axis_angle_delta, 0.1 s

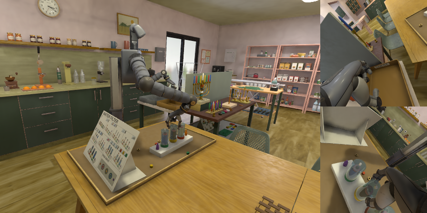R 316 -486 915, 0 -1 -100, -92 39 0, 48, tips 15 14 124, 24 78 125, 7 77 126, -10 40 66, -22 39 60. L 460 320 1018, 0 0 -100, -86 51 0, 28, tips 16 -17 107, 16 -77 108, 6 -44 74, -10 -40 66, -21 -39 59. Base. Camera 56 -1550 1361, 14 95 -27, 99 -14 3

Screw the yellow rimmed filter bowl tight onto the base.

right position: 0.0 0.0 0.0; rotation: 0.02 -0.01 -1.00 25.0; gripper: 3.1; thumb: 0.1 1.8 -0.3; index: -0.1 -0.9 -0.1; middle: -0.1 -0.8 -0.2; ring: 0.0 0.0 -0.3; little: 0.1 0.0 -0.3
left position: 0.0 0.0 0.0; gripper: 2.8; thumb: 0.0 0.0 0.0; index: 0.0 0.1 0.0; middle: 0.0 0.0 0.0; ring: 0.0 0.0 -0.1; little: 0.0 0.0 0.0
